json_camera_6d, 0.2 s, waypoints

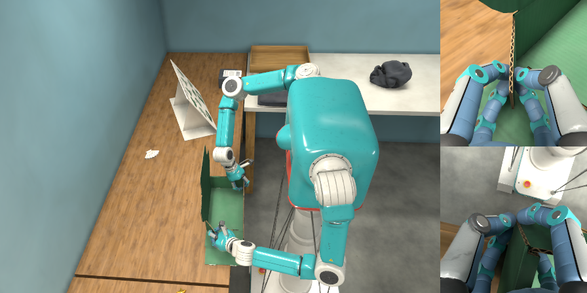R 105 177 1679, 43 66 61, -51 74 -44, 10, tips 0 -6 122, 14 0 120, 0 18 121, -8 0 120. L -27 347 1464, -55 -15 82, 35 -93 7, 0, tips 0 5 121, 8 0 121, 0 -8 122, -7 0 122. Base. Camera 2102, -4 -74 -67
{"right": {"position": [0.105, 0.177, 1.679], "rotation": [0.743, 0.120, -0.658, -0.509, 0.740, -0.440], "gripper": 0.010, "thumb": [0.000, -0.006, 0.122], "index": [0.014, 0.000, 0.120], "middle": [0.000, 0.018, 0.121], "ring": [-0.008, 0.000, 0.120]}, "left": {"position": [-0.027, 0.347, 1.464], "rotation": [-0.759, -0.327, -0.563, 0.353, -0.933, 0.066], "gripper": 0.000, "thumb": [0.000, 0.005, 0.121], "index": [0.008, 0.000, 0.121], "middle": [0.000, -0.008, 0.122], "ring": [-0.007, 0.000, 0.122]}, "base": [0.000, 0.000, 0.000]}

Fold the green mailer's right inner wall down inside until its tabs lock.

{"right": {"position": [0.107, 0.186, 1.686], "rotation": [0.730, 0.092, -0.677, -0.478, 0.777, -0.410], "gripper": 0.012, "thumb": [0.000, -0.009, 0.122], "index": [0.014, 0.000, 0.119], "middle": [0.000, 0.020, 0.121], "ring": [-0.007, 0.000, 0.118]}, "left": {"position": [-0.027, 0.350, 1.467], "rotation": [-0.766, -0.327, -0.553, 0.351, -0.934, 0.067], "gripper": 0.000, "thumb": [0.000, -0.017, 0.103], "index": [-0.023, 0.000, 0.094], "middle": [0.000, 0.024, 0.093], "ring": [0.026, 0.000, 0.091]}, "base": [0.000, 0.000, 0.000]}
